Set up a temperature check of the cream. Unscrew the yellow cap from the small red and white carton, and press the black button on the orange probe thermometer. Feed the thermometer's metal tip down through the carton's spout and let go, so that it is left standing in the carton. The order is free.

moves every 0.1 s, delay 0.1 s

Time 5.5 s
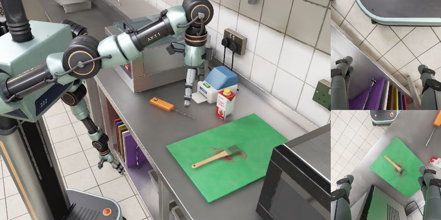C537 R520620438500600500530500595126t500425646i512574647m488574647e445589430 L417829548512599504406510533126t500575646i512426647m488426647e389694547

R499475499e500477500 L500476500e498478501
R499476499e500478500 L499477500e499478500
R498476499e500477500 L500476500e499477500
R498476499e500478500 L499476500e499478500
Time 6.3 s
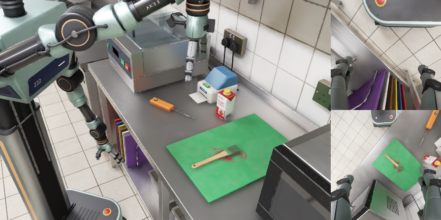C537 R520601438500600500530500595126t500425646i512574647m488574647e445571429 L417810548512599504406510533126t500575646i512426647m488426647e389677546

R498476499e500478500 L499477500e500478500
R498476499e500478500 L500476500e498478501
R499477499e500478500 L500477500e499478500
R498477499e500478500 L499478500e500479500
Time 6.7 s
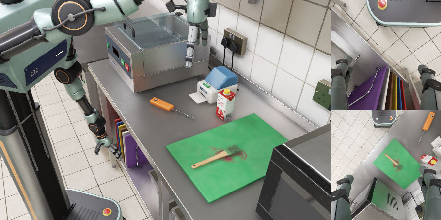C537 R520591438500600500530500595126t500425646i512574647m488574647e445561429 L417800548512599504406510533126t500575646i512426647m488426647e389667547

R498476499e500478500 L500477500e500478500
R498477499e500478500 L499478500e501478499
R498481500e501480500 L499481500e506480498
R499485500e501482500 L499485499e511483496
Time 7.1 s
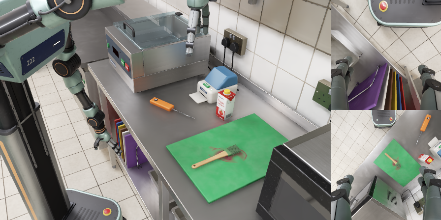C537 R520581438500600500530500595126t500425646i512574647m488574647e445550429 L417790548512599504406510533126t500575646i512426647m488426647e390656546

R499489499e501488500 L500489499e508488497
R498493499e500494500 L500493500e502494499
hold
hold
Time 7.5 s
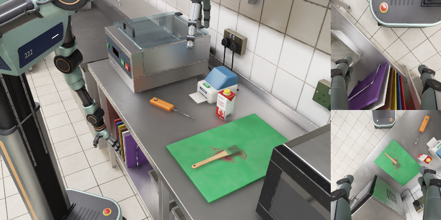C537 R520579438500600500530500595126t500425646i512574647m488574647e445546430 L417787548512599504406510533126t500575646i512426647m488426647e392652545

hold
hold
hold
R498500499500503500500t500506500i500494500m500494500 L498496498500501499500t500494500i500506500m500506500
R499500499500507499500t500512500i500488500m500488500 L497491497499502499500t500488500i500512500m500512500
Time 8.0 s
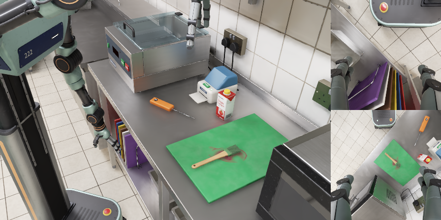C537 R520578438500600500530500595126t500425646i512574647m488574647e445546430 L418787548512599504406510533126t500575646i512426647m488426647e391652546

R499501498500509499500 L495486496499503499500
R498501498500511499500t500510499i500490499m500490499 L495482495499504498500t500490499i500510499m500510499
R498502498500513500500t500507500i500489500m500489500e501506499 L494476493498505498500t500493500i500511500m500511500
R499502498500515499500t500506500i500489500m500489500 L495470493498506498500t500494500i500504500m500504500
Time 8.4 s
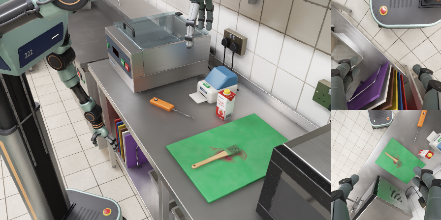C537 R521579438500600500544500590104t500439646i512560647m488560647e446547429 L416781546514599502408512537104t500561646i512440647m488440647e378648550

R500503498500517499500t500505500i500488500m500488500 L496464493498507499500t500495500i500505500m500505500
R500503498501518499500t500506500i500489500m500489500 L497458492497507499500t500499500i500501500m500501500
R500503499501517499500t500507500i500489500m500489500 L498455492497508499500t500499501i500507500m500507500
R500503498501517499500t500508500i500488500m500488500 L499451491497509500500t500501500i500502500m500502500
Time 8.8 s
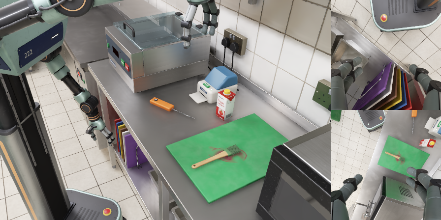C537 R522581437501600500565499576083t500446646i512546647m488546647e447552429 L414765543515599497412515546094t500556646i512446647m488446647e363638556

R500502498500517500500t500509500i500488500m500488500 L501449490497508500500t500497500i500501500m500501500
R500503498500517500500t500509500i500488500m500488500 L502449490497508500500t500489500i500507500m500507500
R500502498501517499500t500509500i500495500m500495500 L503450490497508500500t500497500i500499500m500499500
R500503498501517499500t500509500i500495500m500495500 L505449488498508500500t500496500i500504500m500504500
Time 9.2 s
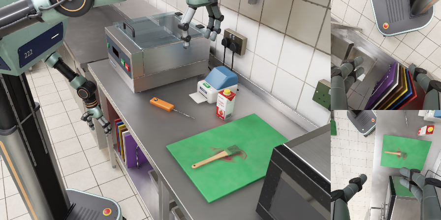C537 R523582437502600500583499556060t500456646i512533647m488533647e447551429 L415743538514599491419517556084t500551646i512451647m488451647e353628562

R500503498500517499500t500511500i500496500m500496500 L506450487499508499500t500503499i500497500m500497500
R500503498500517500500t500511500 L508450487499508499500
R500502498501517500500t500506499i500494499m500494499 L511451487499508499500i500497500m500497500
R500502498501518499500t500503500i500499500m500499500 L514452487500507499500
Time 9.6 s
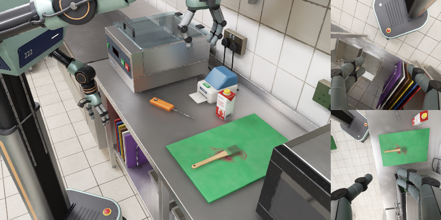C537 R523584436502600500593498537046t500466646i512529647m488529647e448553428 L418724534513598488425518564085t500552646i512450647m488450647e349622565

R500503499501518499500t500506499i500496499m500496499 L519455487501506498500
R501503498501517499500t500502500i500501500m500501500 L527458488502505497500
R501503498501517499500 L534463490503504496500
R500503498501517500500 L540468493505502495500
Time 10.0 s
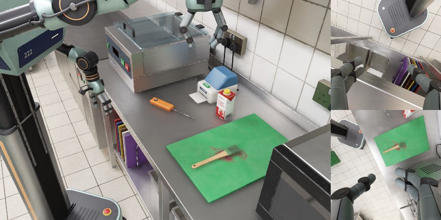C537 R524586436504600501600496507037t500472645i512526646m488526646e448556428 L428702528516598488433519571088t500553645i512448647m488448647e350623565

R500502499501517500500 L543474494506501495500
R500502498501517499500 L545478495506501495500
R500503498501517499500 L546481495506501494500
R500503498501517500500 L548482496506500494500
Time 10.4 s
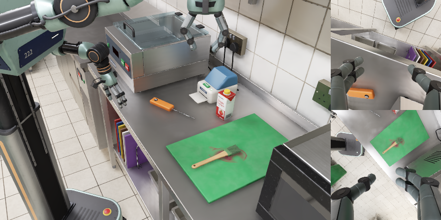C537 R525587435505600501598496482039t500471645i512527646m488527646e449557428 L448692526523597496436518574088t500553645i512448647m488448647e362638557

R500502498500517500500 L549483496507500494500
R499502498501517499500 L548485496507501494500
R499503499501518499500 L549485495507501493500
R499504498501518500500 L549485495507500493500
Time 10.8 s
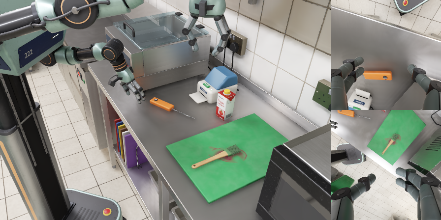C537 R526589435505600501590496457039t500471645i512527646m488527646e449559427 L470685524531595505438517577088t500553645i512448647m488448647e380649545

R499503498501517500500 L548486494507500494500
R499503498501517500500 L547486494507500494500
R499503498501517500500 L548485493507500493500
R499502498501517499500 L548484493507500493500
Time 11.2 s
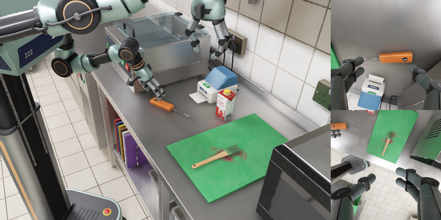C537 R527590434505600501578497437039t500471645i512527646m488527646e449558427 L488680523538592513439514578088t500553645i512448647m488448647e394653536

R499503498501517499500 L548484492507500494500
R498503499501517499500 L548484491508500494500
R498502499501517500500 L546485490508500493500
R498504499502517500500 L547484489508500492500
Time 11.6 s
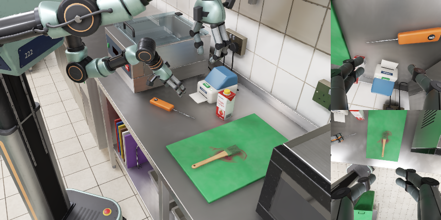C537 R528592433507600501559497420039t500471645i512527646m488527646e449561427 L510674520546586523440511579088t500553645i512448647m488448647e412653526

R498502498502517499500 L545484489508500493500
R498503498501516500500 L544484488509500493500
R499502498501515500500 L541485487509500493500
R498502498501514500500 L537486487508500493500
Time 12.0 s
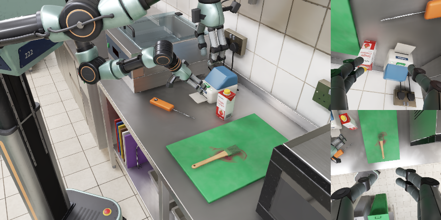C537 R529593433507600501535499406039t500471645i512527646m488527646e450562427 L533667514555576534441506581088t500553645i512448647m488448647e430648515

R497503499501512499500 L533488488508500493500
R497502499501511499500 L528490489508500493500
R497502499501509500500 L523492490507500494500
R498500499500507500500 L517495492506501495500
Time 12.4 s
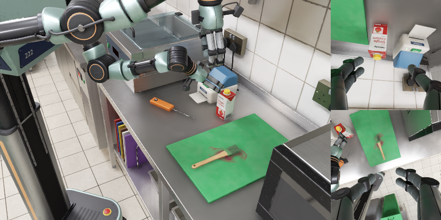C537 R529595432508600502517500401039t500471645i512527646m488527646e450565426 L547662510561566543441502581088t500553645i512448647m488448647e439642509

R497500500500506500500 L511501495
R497500500500505500500 L506506499501500498500
hold
L500501501
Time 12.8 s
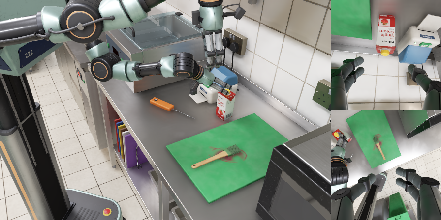C537 R530595432508600501509500400039t500471645i512527646m488527646e450563427 L552663508564562546441500581088t500553645i512448647m488448647e441641508

hold
hold
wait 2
L498498500
R496499500 L497497500
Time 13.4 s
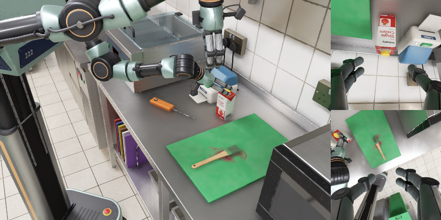C537 R530595432508600501509500400039t500471645i512527646m488527646e450563427 L553663508564562546441501581088t500553645i512448647m488448647e441641508

hold
hold
hold
L501506501503500497500t500495500i500504500m500504500
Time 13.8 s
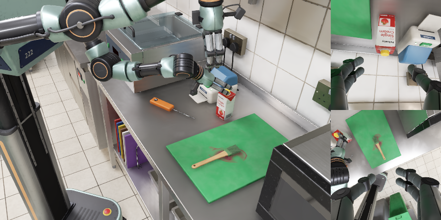C537 R530595432508600501509500400039t500471645i512527646m488527646e450563427 L552663508564562546441501581088t500553645i512448647m488448647e441641508

L505514503505501494500
L507522506506501492500i500504500m500504500
L509526507507501490500t500495500
L510527507507501489500t500500501
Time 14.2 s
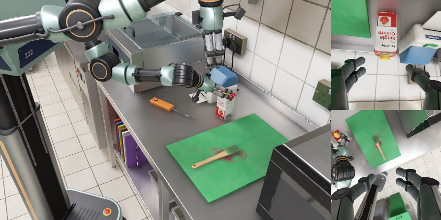C537 R530595432508600501509500400039t500471645i512527646m488527646e450563427 L555670510569552550442500581080t500548645i512452647m488452647e440642509

L510526507507501490500t500498500i500504500m500504500
L509523506506501491500t500491500i500510500m500510500
L508520506505501493500t500499500i500502500m500502500
L508515506503501496500t500491499i500507499m500507499
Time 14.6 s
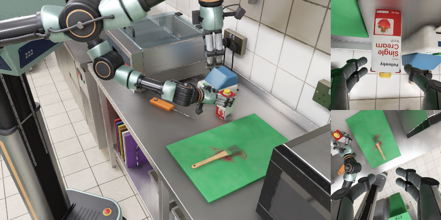C537 R530595432508600501509500400039t500471645i512527646m488527646e450563427 L561682513577536554443500582067t500542646i512458647m488458647e444640512

L507511506t500499500i500501500m500501500
L503506504t500501500i500499500m500499500
hold
Li500498500m500498500
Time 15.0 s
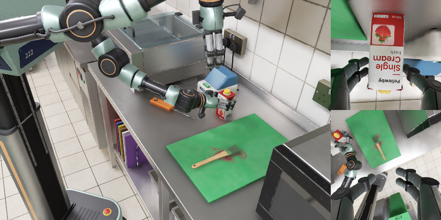C537 R530595432508600501509500400039t500471645i512527646m488527646e450563427 L563685515577534553443500582068t500543646i512458647m488458647e447639512

Lt500495500i500505500m500505500
Lt500488500i500512500m500512500
L499498500t500488500i500512500m500512500
Lt500488500i500512500m500512500
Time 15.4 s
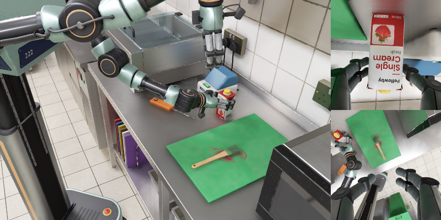C537 R530595432508600501509500400039t500471645i512527646m488527646e450563427 L563685515577534553443500582056t500536646i512464647m488464647e447639512

Lt500496499i500503499m500502499
Lt500486496i500509498m500509498
Lt500477493i500516496m500516496
Lt500475491i500519495m500519495
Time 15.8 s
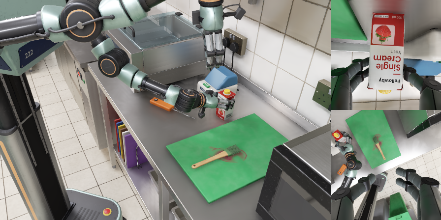C537 R530595432508600501509500400039t500471645i512527646m488527646e450563427 L563685515577534553443500582050t500533645i512466647m488466647e447639512

R496500499 L498497500t500474492i500522495m500521495
R497503499501503500500 L498491499
R497507498501507500500 L497484497
R497510497500510500500 L497478494500502500500
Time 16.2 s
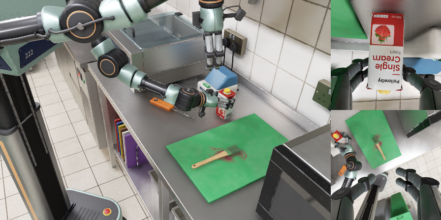C537 R530597432508600502504501400039t500471645i512527646m488527646e450565426 L563682514577534553443500582049t500532645i512466647m488466647e446639512

R497513497500511501500 L496477491500504500500
R498516498500514501500 L496480487500509500500
R498517497500516501500 L495486484500514500500
R498519497501517501500 L494489481500517500500
